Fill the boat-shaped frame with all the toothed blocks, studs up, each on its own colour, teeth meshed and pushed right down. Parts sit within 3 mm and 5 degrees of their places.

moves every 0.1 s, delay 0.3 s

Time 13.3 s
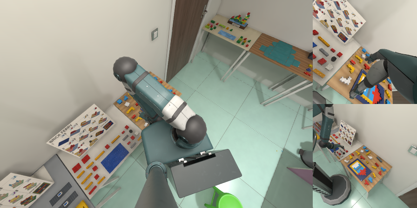C564 R478716321500600500424500564096t515488623i521606624m504606625e470585333

hold
B500500494
B500500480
B500500461
R501500501 B500500446
B500500440
B500500443
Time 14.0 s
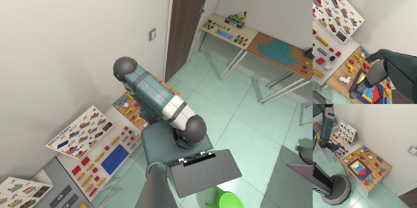C564 R478716322500600500424500564096t515488623i521606624m504606625e470585333

B500500455
B500500473
hold
B500500499
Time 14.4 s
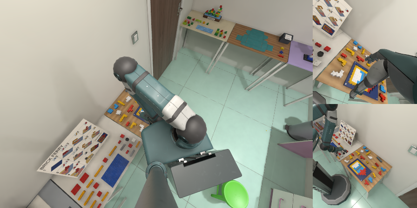C564 R478716321500600500424500564096t515488623i521606624m504606625e470585333

B500500499
R500500500 B500500496
B500500494
B500500492
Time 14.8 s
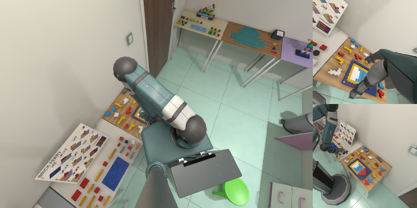C564 R478716322500600500424500564096t515488623i521606624m504606625e470585333

B500500491
B500500489
B500500488
B500500487
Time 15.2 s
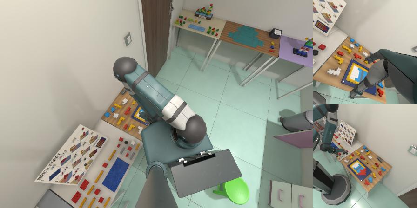C564 R478716321500600500424500564096t515488623i521606624m504606625e470585333

B500500487
B500500485
B500500484
B500500483
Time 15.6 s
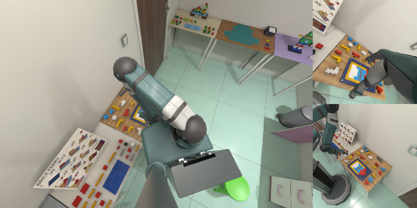C564 R478716321500600500424500564096t515488623i521606624m504606625e470585333

B500500483
B500500483
B500500482
B500500482
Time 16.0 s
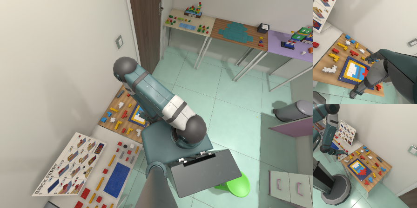C564 R478716321500600500424500564096t515488623i521606624m504606625e470585333

B500500482
B500500482
B500500482
B500500482
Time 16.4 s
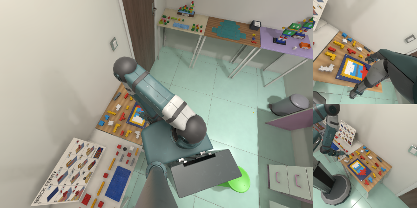C564 R478716321500600500424500564096t515488623i521606624m504606625e470585333

B500500483
B500500483
B500500484
B500500485
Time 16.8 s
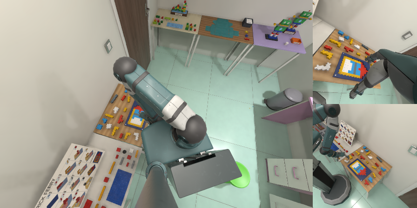C564 R478716321500600500424500564096t515488623i521606624m504606625e470585333

B500500487
B500500487
B500500488
B500500489
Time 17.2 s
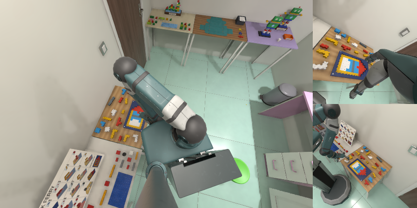C564 R478716321500600500424500564096t515488623i521606624m504606625e470585333

B500500491
B500500493
B500500494
B500500496
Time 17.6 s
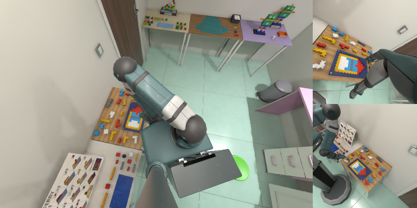C564 R478716321500600500424500564096t515488623i521606624m504606625e470585333

B500500497
hold
hold
hold
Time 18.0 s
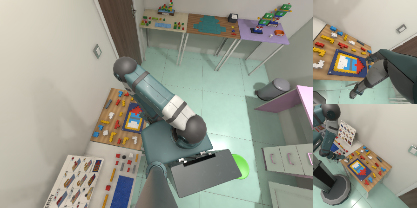C564 R478716321500600500424500564096t515488623i521606624m504606625e470585333

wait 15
Ri500501500
Rt500495498i500507497m500503498
Rt499487494i500516492m500511494
Rt498481488i500519488m500515490
Rt499481486i500518486m500520485
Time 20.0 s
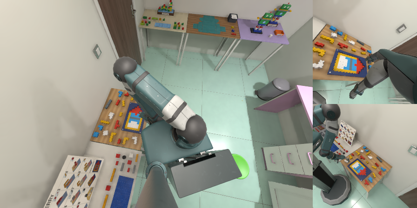C564 R478716321500600500424500564096t515487623i521606624m504607625e470585333

Rt500487489i500513489
Rt500494493i500507492m500509492
Rt501498497
hold
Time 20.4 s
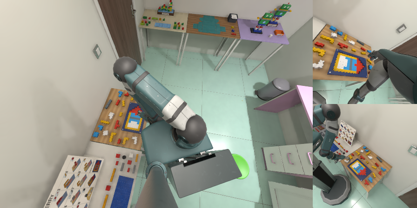C564 R478716321500600500424500564096t514466609i521627610m504627611e470585333

R500501500m500501500
R500505500e500505500
R500511500e500511500
R500518500e500518500
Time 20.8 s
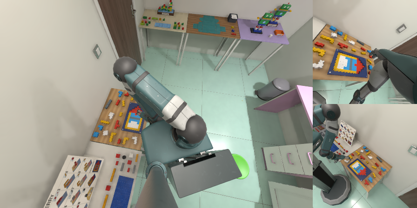C564 R478716321500600500424500564096t515464606i521630607m504630608e470585333

R500523500e500524501
R500526500e499527501
R500524500t500499500e499525501
R500520500e500520500
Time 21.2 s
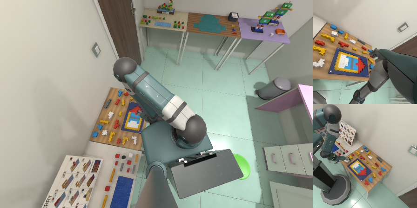C564 R478717321500600500424500564096t515464606i521630607m504631608e470586333

R500519500e501519500
R500521500e500521500
R500520500e500521500
R500518500e500518500
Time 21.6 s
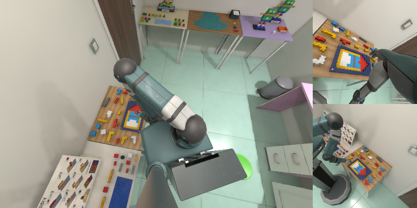C564 R478717321500600500424500564096t515464607i521630607m504631608e469587333

R501518500e501518500
R501521500e500521500
R500521500e500521500
R500521500e500521500
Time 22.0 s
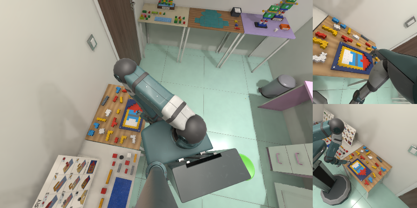C564 R478717321500600500424500564096t515463606i521630607m504631608e469587333

R500519500e501519500
R500515500e502514499
R500508500
hold
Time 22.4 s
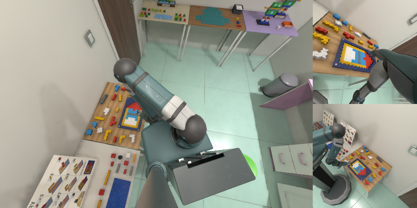C564 R478717321500600500424500564096t515463606i521630607m504631608e470587333

hold
hold
hold
R493500510500502501500t500504504i500494506m500494506
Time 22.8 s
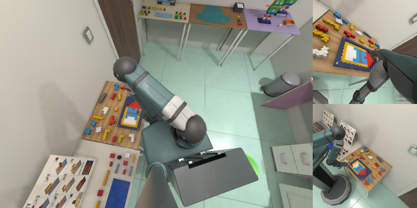C564 R478716321500600500424500564096t515463606i521630607m504631608e470585333

R484499522500505502500t500512509i500488510m500488510
R474498537499507503500t500512509m500487510
R467497547499509504500t500510507i500487509m500487509
R464497551499509504500t500506504i500488508m500487508
R465497550500508505500t500504502i500489507m500489506
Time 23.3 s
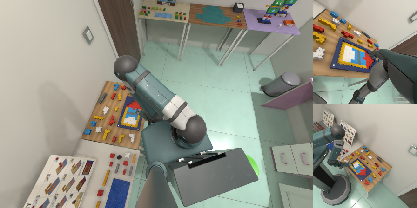C564 R473716327498600499427499568096t515470612i521622614m504623615e473581334

R465497551500508505500t500504502i500495503m500494503
R465497550500507505500t500505502i500496502m500497501
R471497542500506504500t500507504m500499501
R480498529500504503500t500501501m500499500
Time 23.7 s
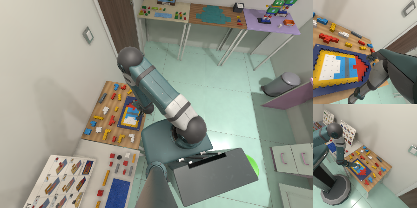C564 R458715348492600499436495577096t515479618i521609623m504608624e477576336

R490499515t500502500i500494502m500497501
Rt500503502i500499500m500499500
Ri500498501m500499501
Rt500511503i500495501m500497500
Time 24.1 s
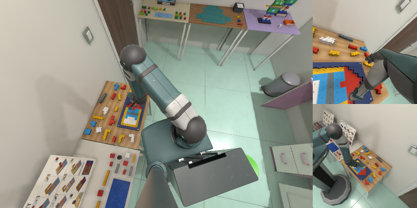C564 R447714364487599499442493581096t515484621i521606624m504606625e479576338

Rt500502501i500502500m500501500
hold
hold
hold
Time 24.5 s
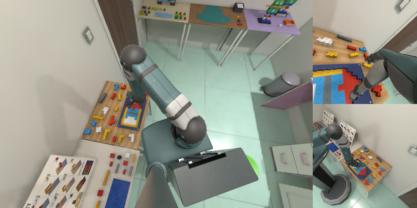C564 R446714364486599499442493581096t515491624i521601625m504604626e479576338

hold
hold
R491497512492506499500
R480494525482514497500
R470490538474521494500
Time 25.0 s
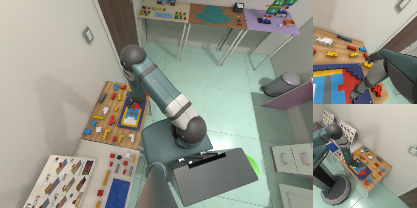C564 R447714364486599499442493581096t515488623i521606624m504606625e479576338

R464488545469527491500
R467487541472526490500
R476489532479521490500
R487493519488512494500
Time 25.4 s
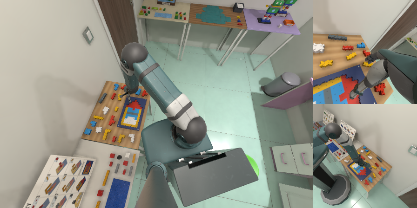C564 R435710377489595469468526591096t515488623i521606624m504606625e480575339

hold
R500500501500501500500
hold
hold
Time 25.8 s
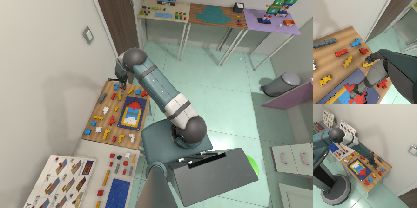C564 R428707385490588453490546588096t515488623i521606624m504606625e479582341

hold
hold
hold
R496500493499492497500t500510502i500493502m500491500
R490501485498482495500t500513502i500490502m500488500
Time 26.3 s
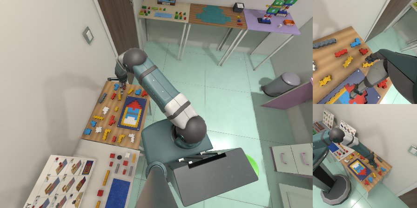C564 R428707386490588453490546588096t515488623i521606624m504606625e479582341

R484502477497471492500t500513501i500491501m500488500
R480503470496462490500t500509500i500489500m500488500
R476503463495455490500i500490500m500489500
R475503459494452490500i500490500m500495500
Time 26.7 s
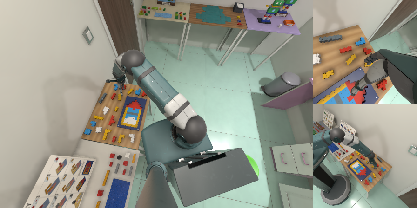C564 R425708380508587451473549583083t515498625i521597626m504595625e476585339

R476504457493450490500t500502498i500496500m500496500
R477504458491450491500t500501500i500497500
R479504460491453492500t500504500
R482503463491457493500t500504500
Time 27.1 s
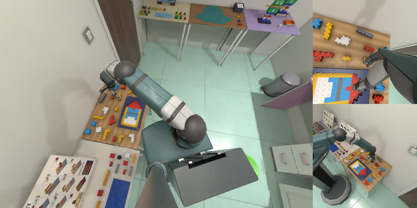C564 R417709364551578464436562545067t515504625i521586626m504586625e466594331

R487502470492466495500t500503500
R491502480494476496500t500499500m500499500
R496501490497487498500t500505500i500496500m500497500
Rt500502500i500499500m500499500
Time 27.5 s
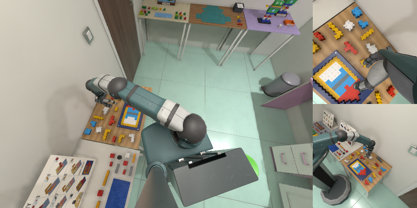C564 R410710349572569495431572493061t515508625i521585626m504585625e458606322

R501500501500500500500t500508499i500496499m500498499
Rt500499500i500502500m500502500
R500500501i500502500
hold
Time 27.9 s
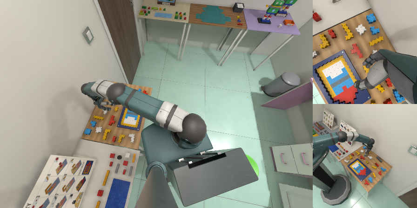C564 R408710347573568501433572483056t515511625i521582626m504583625e457609320

hold
hold
hold
hold
R509499505500502500500
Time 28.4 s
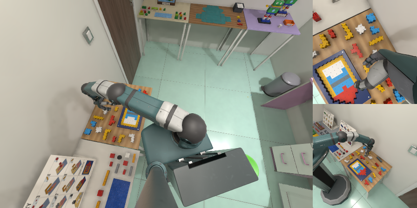C564 R409710347573568501433573483059t515509625i521584626m504585625e457609320

R520499512500504500500
R536499522500507500500
R549499529500510500500
R554498531500512500500
R553498531500512500500
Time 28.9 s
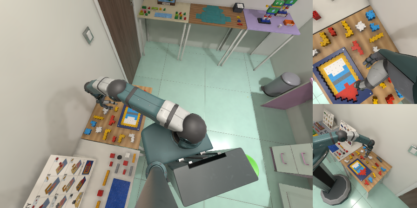C564 R417710352573568497432572487060t515509625i521584626m504585625e460602324

R551498530500512500500
R551498530500513500500
R551499530500513500500
R551499530500513500500
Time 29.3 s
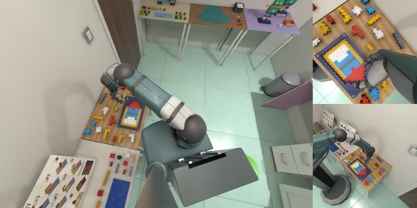C564 R439709365571568484431572499060t515509625i521584626m504585625e470591335

R552498531500514500500
R552498530500514500500
R541499523499511500500
R526499515500508500500
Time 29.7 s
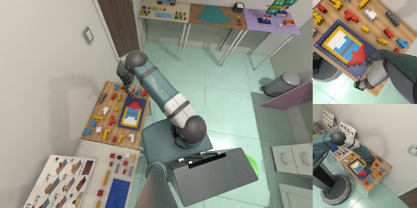C564 R461709377567568470432572513060t515509625i521584626m504585625e483586346

R511500506
R502499501500501500500
hold
R499500500
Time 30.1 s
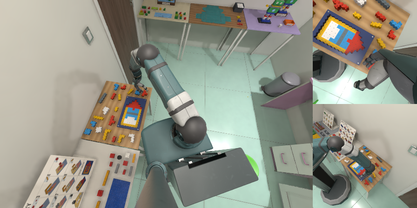C564 R474708384562568462434572522060t515509625i521584626m504585625e491585351

B499500500
B491500500
B477500500
B462500500
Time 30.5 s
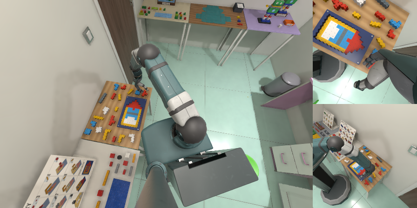C564 R474708384562568462434572521060t515509625i521584626m504585625e491585351

B451500501
B444500501
B444500501
B450500501
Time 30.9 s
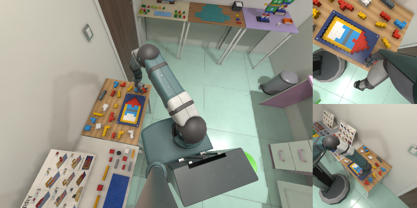C564 R474708384563568462434572521060t515509625i521584626m504585625e491585351

B460500501
B474500500
B490500498
B500500487
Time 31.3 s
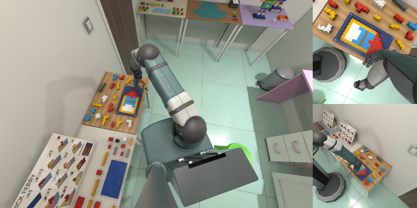C564 R474708385562568462434572522060t515509625i521584626m504585625e491585352

B502500471
R502500501 B501500453
B500500440
B500500433
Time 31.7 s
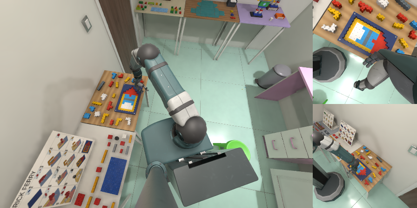C565 R474708384563568462434572521060t515509625i521584626m504585625e492585351

R501501501 B499500433
B500500439
B500500449
B500500465
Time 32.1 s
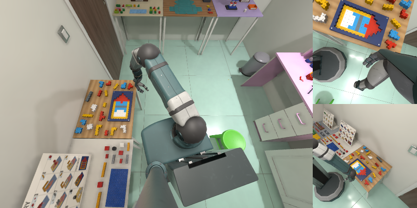C564 R474708384562568462434572521060t515509625i521584626m504585625e492585351

R498500500 B500500483
B505500496
R498500498 B514500501
B526500502
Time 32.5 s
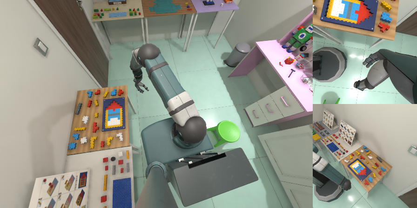C564 R474708384562568462434572521060t515509625i521584626m504585625e491585351

B538500501
B548500501
B556500501
R500500501 B562500501
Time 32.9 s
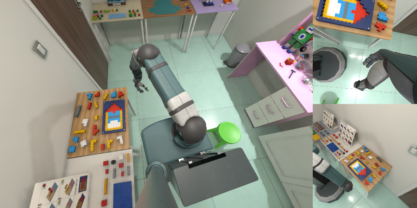C564 R474708384562568462434572522060t515509625i521584626m504585625e491585352

B566500501
B568500501
B567500501
B563500501
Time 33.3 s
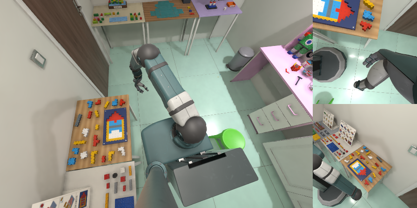C564 R474708384562568462434572521060t515509625i521584626m504585625e491585351

B558500501
B551500501
B542500501
B531500500
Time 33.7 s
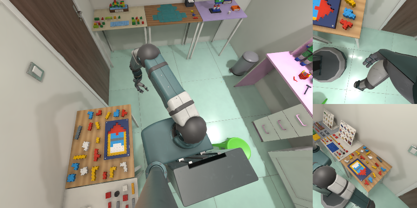C564 R474708384562568462434572521060t515509625i521584626m504585625e491585351

B519500500
B507500501
B501500505
B501500512
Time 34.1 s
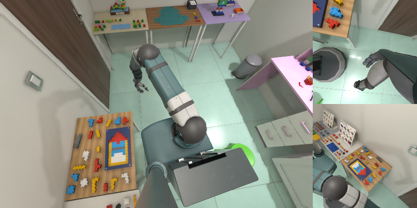C565 R474709384563568461434572521060t515509625i521584626m504585625e492585350

B503500522
R499501501 B504500531
B505500540
R499499498 B506500547
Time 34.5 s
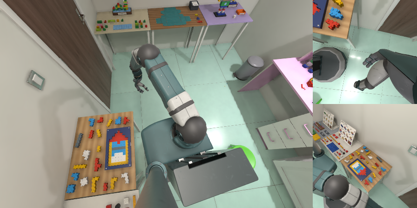C564 R474708384562568462434572521060t515509625i521584626m504585625e491585351

B507500555
R499500500 B507500561
B508501567
B509501572
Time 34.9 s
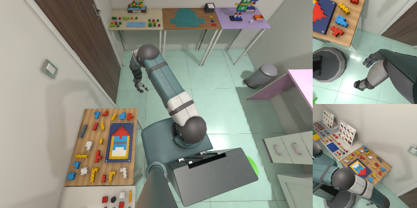C564 R474708384562568462434572521060t515509625i521584626m504585625e491585351

B510501576
B510501579
B510501582
B510501584
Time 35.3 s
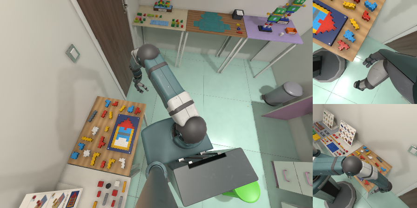C564 R474708384563568462434572521060t515509625i521584626m504585625e491585351

B510501585
R500500500 B511501585
B511501584
B510501581
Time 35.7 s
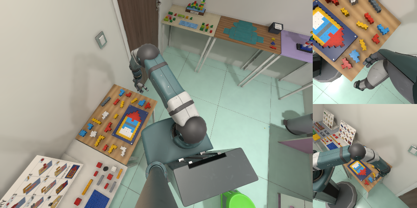C564 R474708384563568462434572521060t515509625i521584626m504585625e491585351

B509501578
B509501574
B509501570
B508501564
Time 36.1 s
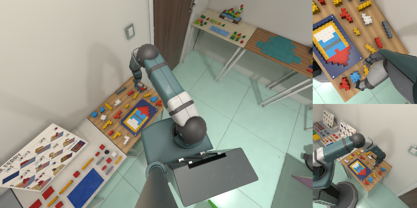C564 R474708384563568462434572521060t515509625i521584626m504585625e491585351

B507501558
B506501550
B505501543
R501500501 B504501535
